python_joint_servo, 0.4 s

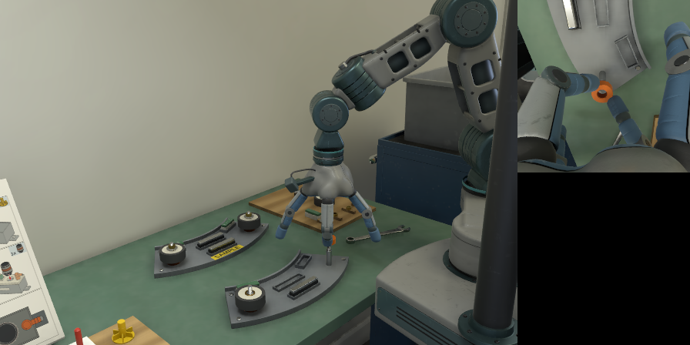R joints 52 -110 11 120 0 49 98, 336 144 83, 0 0 -100, 76 -65 0, 22, tips 0 -20 157, 98 0 156, 0 20 157, -97 0 156. Torso joints 564. Camera -448 787 582, 80 -49 -34, -53 -85 -4
arm.servo_j([0.915, -1.919, 0.201, 2.090, -0.003, 0.851, 1.713])
arm.gripper.move(0.022)
arm.move_thumb(0.000, -0.020, 0.157)
arm.move_index(0.098, 0.000, 0.156)
arm.move_middle(0.000, 0.020, 0.157)
arm.move_ring(-0.097, 0.000, 0.156)
torso.move(0.564)

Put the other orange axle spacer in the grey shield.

arm.servo_j([0.914, -1.920, 0.222, 2.103, -0.002, 0.816, 1.712])
arm.gripper.move(0.007)
arm.move_thumb(0.000, -0.011, 0.152)
arm.move_middle(0.000, 0.006, 0.149)
